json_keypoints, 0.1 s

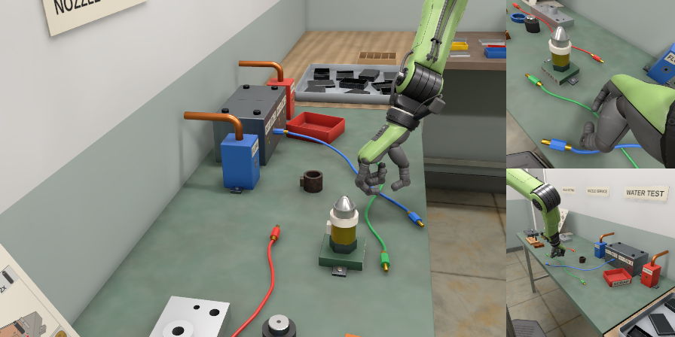R 210 -357 908, 1 33 -95, 86 -48 -16, 11, tips 17 28 107, 17 66 108, 6 44 74, -10 40 66. Base. Camera 896 228 1417, -48 -75 -45, -83 56 -5
{"arm": {"points": [209.0, -395.9, 1021.2, 196.5, -349.4, 910.2, 223.7, -364.5, 905.2], "thumb": [17.4, 28.2, 106.6], "index": [17.4, 65.7, 107.7], "middle": [6.5, 43.7, 73.8], "ring": [-9.8, 40.2, 65.8]}, "base": [0.0, 0.0, 0.000]}

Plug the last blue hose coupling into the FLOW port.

{"arm": {"points": [191.6, -390.5, 1012.0, 178.9, -340.3, 902.6, 208.0, -351.4, 898.7], "thumb": [17.4, 28.0, 106.4], "index": [17.4, 65.5, 107.6], "middle": [6.5, 43.8, 74.0], "ring": [-9.8, 40.3, 65.8]}}
